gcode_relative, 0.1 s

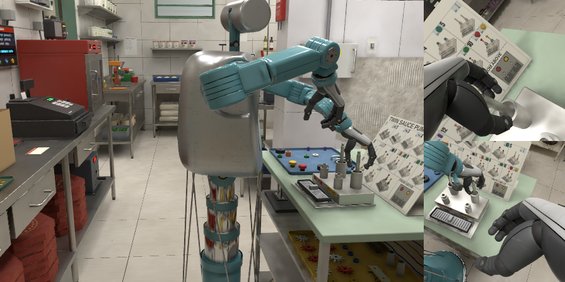R 258 -323 334, -35 43 -83, 94 13 -33, 40, tips 15 19 125, 21 74 125, 4 74 125. L 475 -123 137, 1 -1 -100, -98 22 -1, 39, tips 15 -20 124, 24 -74 125, 6 -74 125. Base. Camera -53 -1414 529, 1 97 -23, 100 -1 0

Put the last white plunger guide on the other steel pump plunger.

T2 G91 G1 X0.0 Y1.8 Z19.8 A0.0 B0.0 C0.3 S41.0
